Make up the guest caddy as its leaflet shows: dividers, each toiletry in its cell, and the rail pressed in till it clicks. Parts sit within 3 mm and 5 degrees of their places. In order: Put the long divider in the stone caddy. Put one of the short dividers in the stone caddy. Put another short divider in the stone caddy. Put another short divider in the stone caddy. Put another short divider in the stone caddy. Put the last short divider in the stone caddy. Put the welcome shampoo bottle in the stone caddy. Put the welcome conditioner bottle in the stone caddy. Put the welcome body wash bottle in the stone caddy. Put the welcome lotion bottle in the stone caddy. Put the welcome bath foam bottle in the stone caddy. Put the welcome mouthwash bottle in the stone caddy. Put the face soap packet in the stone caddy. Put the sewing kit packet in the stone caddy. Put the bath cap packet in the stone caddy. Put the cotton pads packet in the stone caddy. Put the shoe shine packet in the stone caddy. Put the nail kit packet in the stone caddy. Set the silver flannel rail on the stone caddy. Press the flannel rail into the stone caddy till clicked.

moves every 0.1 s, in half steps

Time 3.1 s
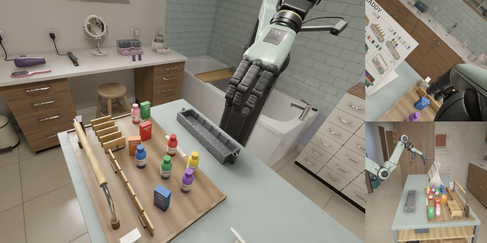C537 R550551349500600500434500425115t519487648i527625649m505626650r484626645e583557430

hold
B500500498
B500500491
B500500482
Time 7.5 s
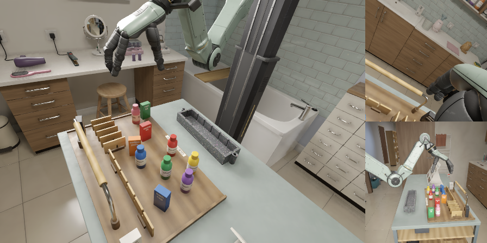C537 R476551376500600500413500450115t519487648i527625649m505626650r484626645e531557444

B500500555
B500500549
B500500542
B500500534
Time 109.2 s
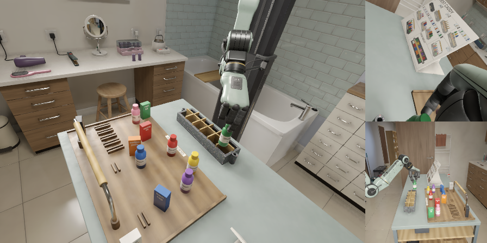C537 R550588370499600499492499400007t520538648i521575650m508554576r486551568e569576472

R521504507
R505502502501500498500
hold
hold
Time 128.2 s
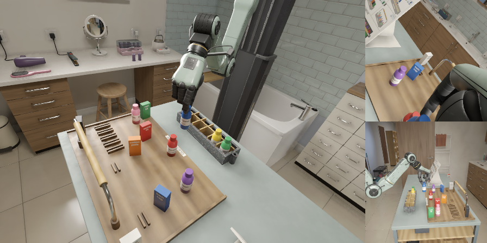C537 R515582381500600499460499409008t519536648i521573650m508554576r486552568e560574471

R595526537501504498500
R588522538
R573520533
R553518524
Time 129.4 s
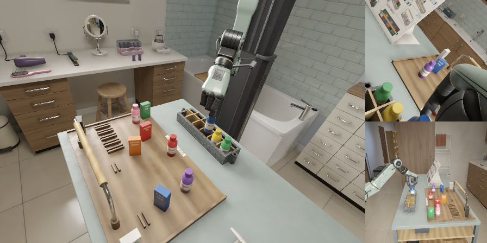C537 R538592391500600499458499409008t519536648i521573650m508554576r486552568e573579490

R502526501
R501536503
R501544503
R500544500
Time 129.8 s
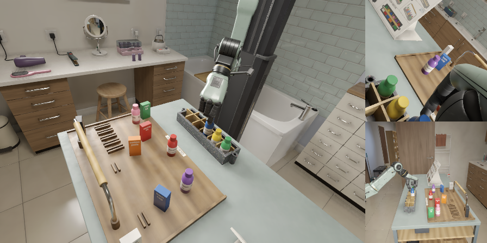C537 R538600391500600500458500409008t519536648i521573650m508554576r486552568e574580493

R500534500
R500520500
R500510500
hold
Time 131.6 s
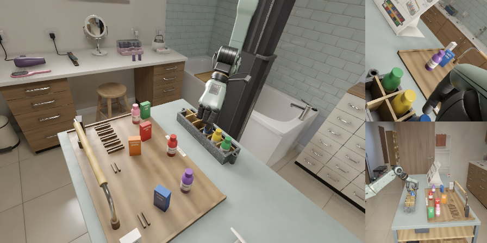C537 R538605391500600499458499409020t519529649i520583650m508553586r486549578e575580496

Rm500500503
hold
hold
R500484500m500499502
R497472501
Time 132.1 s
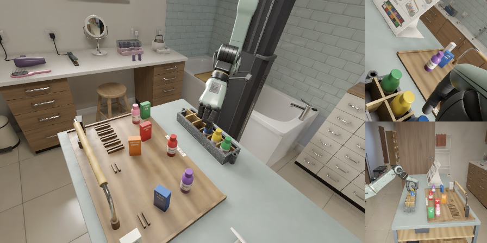C537 R538603391500600499458499409019t519529649i520583650m508552589r486548579e575580495

R482476505500498500500m500500501
R462484511500496500500
R434490518500490500500
R412492524500484500500
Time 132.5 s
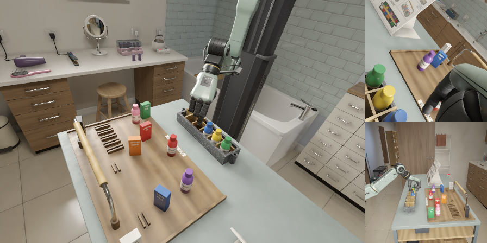C537 R527600394500600499463499407019t519529649i520583650m508552589r486548579e573580493

R402492526500480500500
R399492524500476500500
R399494524500474500500
R396496525500474500500
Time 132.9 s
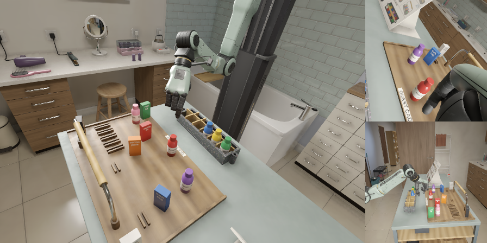C537 R504598400500600498482498402019t519529649i520583650m508552589r486548579e563578486

R397498528502474501500
R397496528502472501500
R398496526502474501500
R400498527502476501500
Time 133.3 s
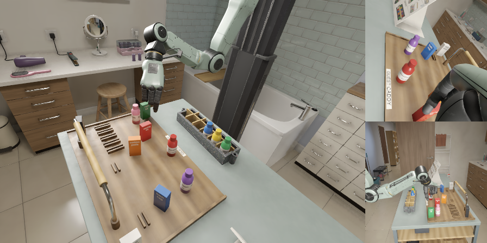C537 R481598406501600499503499400019t519529649i520583650m508552589r486548579e546573479

R404498527502480501500
R412498524500484500500
R433500518499490502500
R454502514501494503500
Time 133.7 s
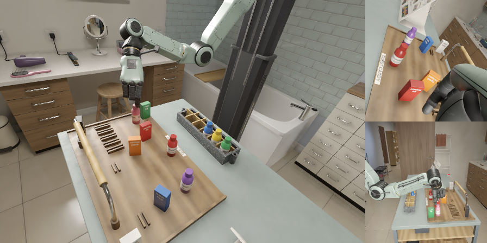C537 R464598411501600499514499401019t519529649i520583650m508552589r486548579e529565476

R479502508
hold
hold
R503512499
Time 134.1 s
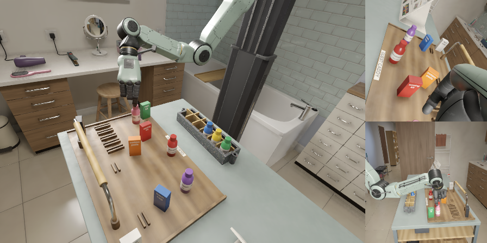C537 R462598411500600500515500401019t519529649i520583650m508552589r486548579e527564476

R502524501
R500530500
R500528500
R502520501
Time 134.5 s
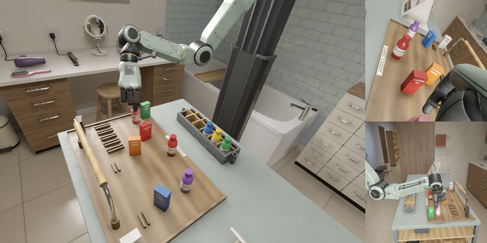C537 R462605411500600500515500401019t519529649i520583650m508553589r486548579e529565477

R500510500
R500504500
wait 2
Rt500503500i500496500
Rt500505500i500494500
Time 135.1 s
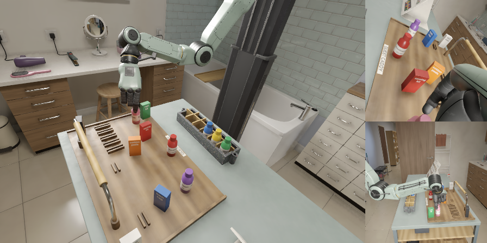C537 R462605411500600500515500401018t519530649i520582650m508553589r486548579e529565477

Ri500494500
Rt500504500i500494500
Rt500504500i501494500
Ri501494500
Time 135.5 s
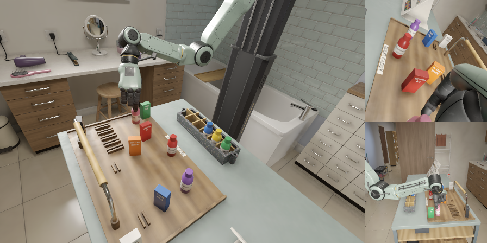C537 R462605411500600500515500401010t520535649i521576651m508553589r486548579e529565477

Rt500501500i500497499
Rt500504499i500494498m500500499r500500499
Rt501509498i502491497m500500496r500500496
Rt501511497i502490497
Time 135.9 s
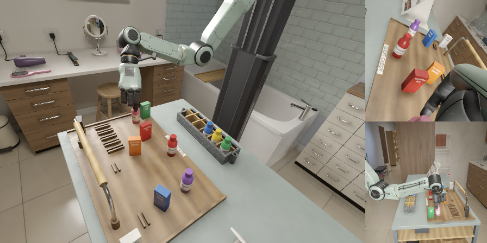C537 R462605411500600500515500401009t520535649i521573650m508553588r486548578e529565477

Rt501511497i502489497m500500496r500500496
Rm500500496r500500497
Rm500500496r500500497
Rm500500496r500501497
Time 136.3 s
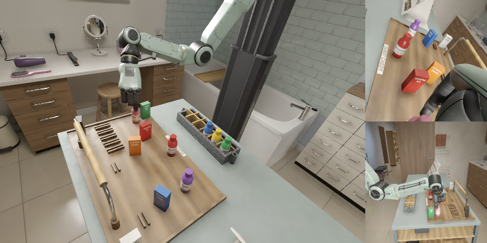C537 R462605411500600500515500401008t519536648i522573650m508553583r486548573e529565477

R500500500
R503494499m500500496r500501497
R505484498
R521480492500502500500m500500497r500501497
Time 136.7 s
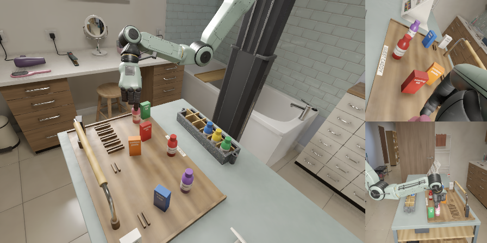C537 R463604411500600500515500401008t519536648i522573650m508553578r486550570e529565477

R546480481500504500500m500501497
R570478477500506500500
R590472477500510500500t502510498r500502499
R600468480500512500500
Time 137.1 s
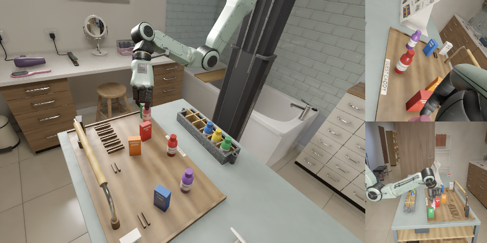C537 R477599406499600500509500400008t519536648i522573650m508554575r486551568e540570478

R600464489498514499500
R599464495499514497500
R600466497501512498500
R603472496501510498500
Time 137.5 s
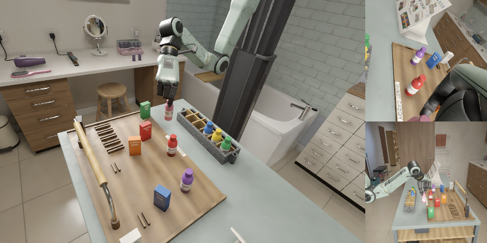C537 R500591405499600499499499400009t520536649i522573650m508554575r486552567e555576482

R604480493501508498500
R602488489501506498500
R596494487499506497500
R580500488499504497500
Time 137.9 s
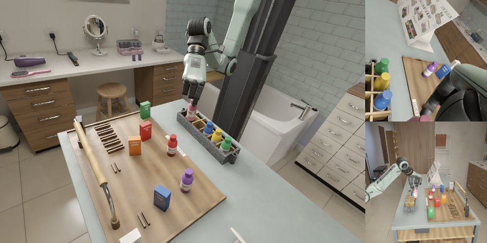C537 R523588403499600499492499400009t520536649i522573650m508554575r486552567e567579488

R557506491501502498500
R534506493
hold
R501500498
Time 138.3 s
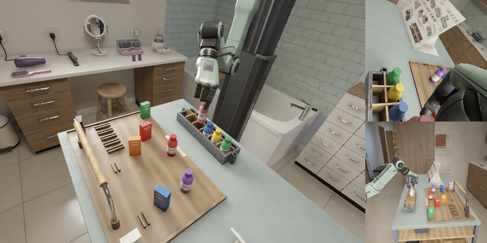C537 R532589401500600500491500400009t520536649i522573650m508554575r486552567e570579490

hold
hold
R501518498t503511497i501490497
R499536497
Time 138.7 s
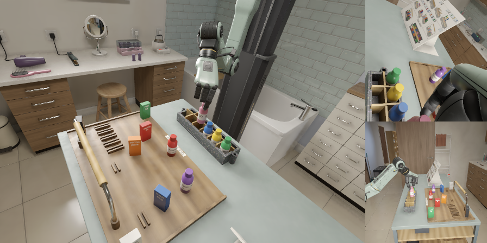C537 R531590401500600500492500400009t520536649i522573650m508554575r486552567e571579491

R501542498
R502542501
R500546500
R500546500t500510497
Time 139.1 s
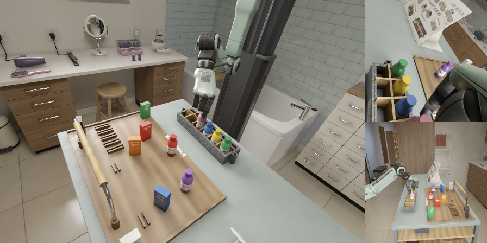C537 R531600401500600500492500400008t522536649i521573650m508554575r486552567e573580495

R500534500
R500520500
hold
hold
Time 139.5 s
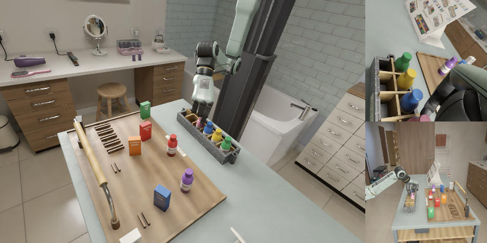C537 R531605401500600500492500400009t521536648i521573650m508554575r486552567e575580497

Rt500508498i501492498
R500502500t500503499i500497499
Rt500499500i500501500
hold
Rt500499500i500501500
Ri500501500
Rt500497500i499503500
Rt500493500i499508500m500498503r500498503
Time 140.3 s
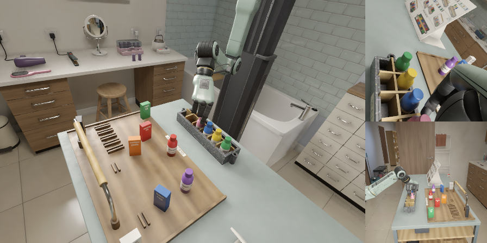C537 R532605401500600500492500400013t521533648i521575650m508554575r486552567e575580497

Rt499494500m500499505r500497507
Rt499497500m500499510r500497508
Rt499501500r500498507
Rm500500504r500499505
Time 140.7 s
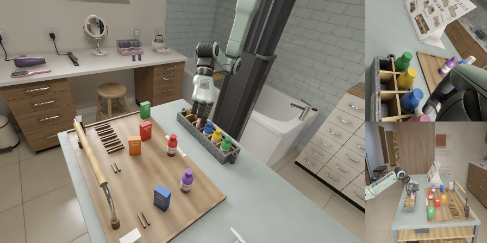C537 R532605401500600500492500400021t520528648i520583651m508552584r486548576e575580497

Rm500500503r500500504
Rm500500503
hold
Rm500500503
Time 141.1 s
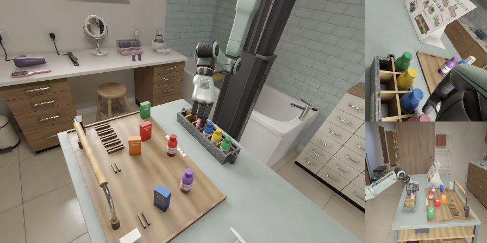C537 R532605401500600500492500400019t520529648i520583651m508552589r486548580e575580497

hold
hold
hold
R499500502
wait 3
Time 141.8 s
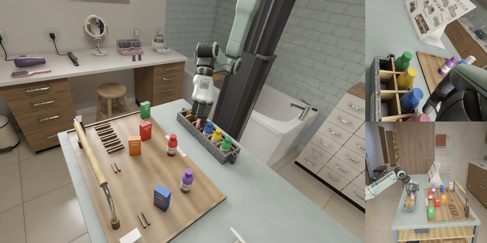C537 R531605401500600500492500400019t520529648i520583651m508552590r486548580e575580497

R500484500
R499470497
R495466487
R492470470
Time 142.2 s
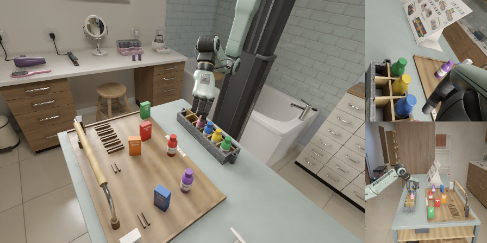C537 R531600400500600500492500400019t520529648i520583651m508552590r486548580e573580494

R484476444
R476478423502502501500
R475480411500504500500
R475482410
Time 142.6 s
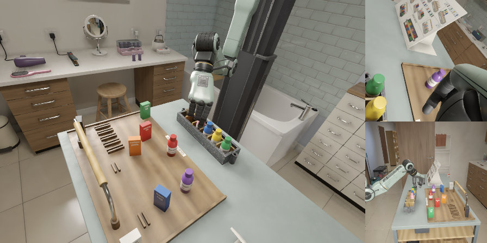C537 R526595381500600501490501401019t520529648i520583651m508552590r486548580e564577480

R476484408500504500500
R479488407500506500500
R482498406497506501500
R480504405497506501500
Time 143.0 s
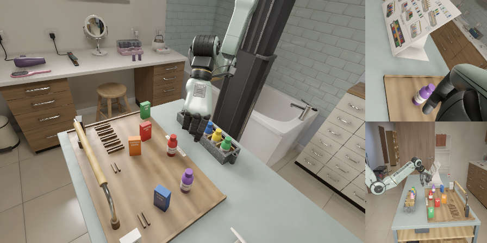C537 R522593363501600501487501401019t519529648i520583650m508552590r486548580e557571462

R482508406497508501500
R481512408497508503500
R483514413497506503500
R485514423
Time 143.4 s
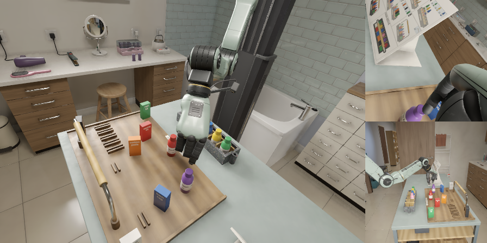C537 R517596340500600501482501402019t519529648i520583650m508552590r486548580e553562447

R487512441496504500500
R491510463
R495506482
hold
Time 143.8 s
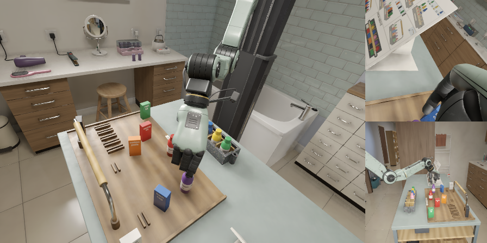C537 R516598333501600500480500402019t519529648i520583650m508552590r486548580e551557440

hold
R499502502499500502500
hold
R500502500
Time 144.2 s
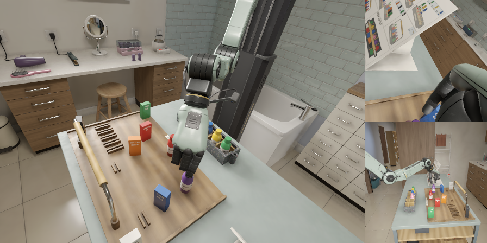C537 R516598333500600500480500402019t519529648i520583650m508552590r486548580e551557441

R500512500
R500524500
R500528500
R500528500
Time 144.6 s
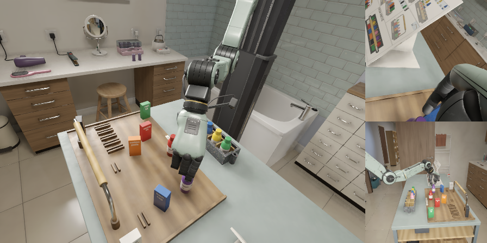C537 R516603333500600500480500402019t519529648i520583650m508552590r486548580e551558441

R500520500
R499512502
hold
hold
R500500500
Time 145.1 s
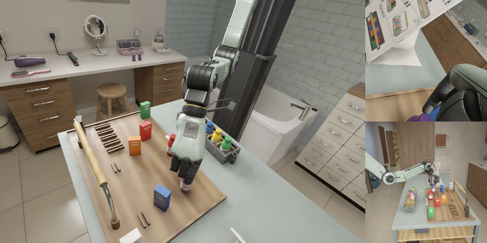C537 R516605333500600500480500402019t519529648i520583650m508552590r486548580e551558442

hold
Rt500501500i500496499
Rt500504500i501493499
Rt500504500i500494500
Rt500504500
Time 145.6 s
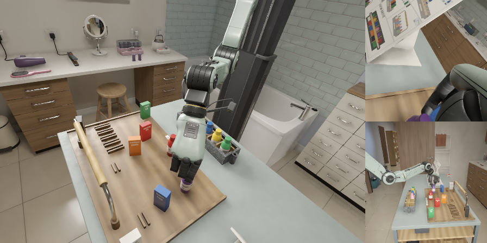C537 R516605333500600500480500402013t520533648i521577650m508552590r486548580e551558442

Rt500504500i500496500
Ri501494500
Rt500504500
Rt500501500i500498500
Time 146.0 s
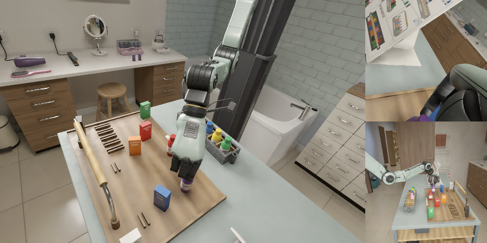C537 R516605333500600500480500402009t520535649i521574651m508552590r486548580e551558442

R500500500t500505499i500496498m500500498r500500498
Rt500509498i501492497m500499496r500500496
Rt501510497i502491497
Rt501511497i501490497m500500496r500500496
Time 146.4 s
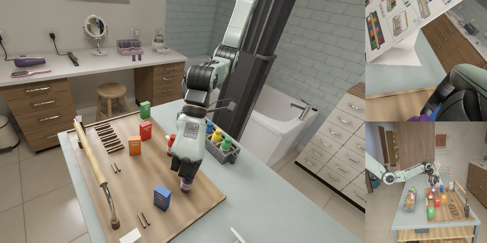C537 R516605333500600500480500402007t519536648i521573650m508551586r486548576e551558442

Rm500500496r500500497
Ri501490497m500500496r500500497
Rm500500496r500501497
R500498500
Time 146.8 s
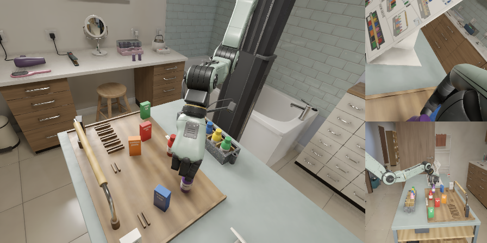C537 R516605333500600500480500402007t519536648i521573650m508552581r486549572e551558442

R501488503t502510498m500500496r500501497
R501478512
R503474532m500501497r500501497
R504470554
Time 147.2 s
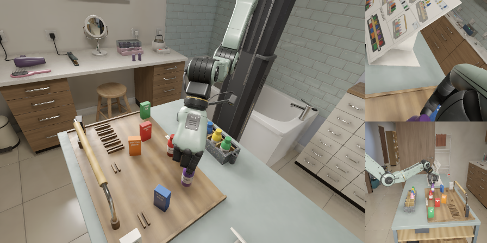C537 R516601338500600499480499402007t520536649i521573650m508552577r486550569e552560444

R503464574
R506460588500502500500m500502499r500501499
R505460595
R505460595503502499500
